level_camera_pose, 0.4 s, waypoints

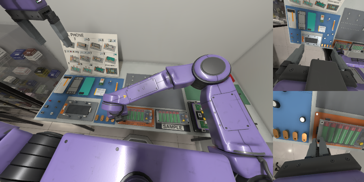R -92 534 152, 0 100 0, 97 0 25, 12. L -300 183 327, 0 100 0, 99 0 -12, 94. Base. Head 7 58. Camera 1382, 0 85 53, 100 0 0
R477633288500600500597500525012 L425546332500600500599500488094 B500500500 E500500

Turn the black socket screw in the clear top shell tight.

R477633288500600500528500596012
